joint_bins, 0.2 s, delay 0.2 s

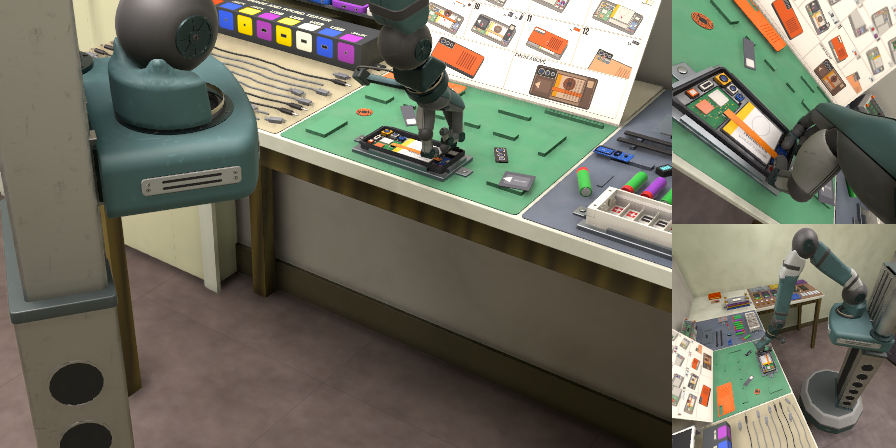R joints -24 44 122 -20 -12, 495 200 20, -1 -13 -99, 84 54 -8, 4, tips 17 33 106, 18 61 108, 6 43 74. Torso joints 694. Base. Camera -100 -1131 767, 26 82 -51, 95 -30 0

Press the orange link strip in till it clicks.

126 120 134 135 134 50 128 123 128 128 133 128 128 128 128 128 128 128 128
